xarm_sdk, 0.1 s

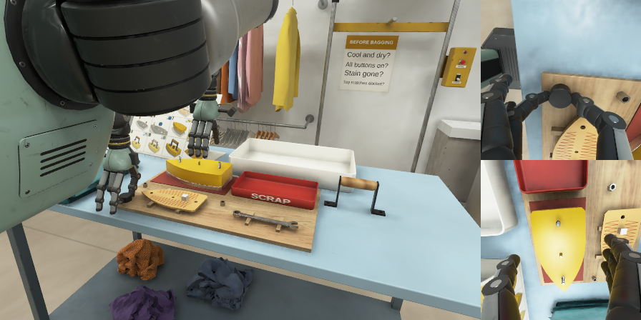R 618 -51 142, -1 -1 -100, -100 1 1, 126, tips 0 -73 145, 23 71 147, 0 71 147, -23 71 147. L 420 120 30, -2 -2 -100, 100 -1 -2, 28, tips 0 23 144, 23 -77 145, 0 -23 146, -23 -78 146. Base. Camera -168 -405 417, 89 28 -35, 31 -95 3
right.set_servo_cartesian([618.1, -51.2, 142.4, 179.4, -0.4, -90.6])
right.set_gripper_position(848)
right.move_thumb(0.0, -72.5, 145.2)
right.move_index(23.0, 70.8, 146.8)
right.move_middle(0.0, 70.9, 146.7)
right.move_ring(-23.0, 70.7, 146.8)
left.set_servo_cartesian([420.1, 119.5, 30.0, -178.8, 1.2, 89.3])
left.set_gripper_position(186)
left.move_thumb(0.0, 22.7, 144.4)
left.move_index(23.0, -77.1, 145.5)
left.move_middle(0.0, -22.6, 146.2)
left.move_ring(-23.0, -77.6, 145.6)
base.move(0.0, 0.0, 0.0)

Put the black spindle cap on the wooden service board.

right.set_servo_cartesian([618.1, -27.4, 133.1, 179.5, -0.1, -90.6])
right.set_gripper_position(850)
right.move_thumb(0.0, -72.9, 145.1)
right.move_index(23.0, 71.2, 146.7)
right.move_middle(0.0, 70.8, 146.8)
right.move_ring(-23.0, 70.7, 146.7)
left.set_servo_cartesian([420.3, 119.2, 30.2, -178.8, 1.2, 89.3])
left.set_gripper_position(82)
left.move_thumb(0.0, 8.5, 139.4)
left.move_index(23.0, -76.4, 146.1)
left.move_middle(0.0, 0.8, 137.2)
left.move_ring(-23.0, -76.8, 145.5)
base.move(0.0, 0.2, 0.0)
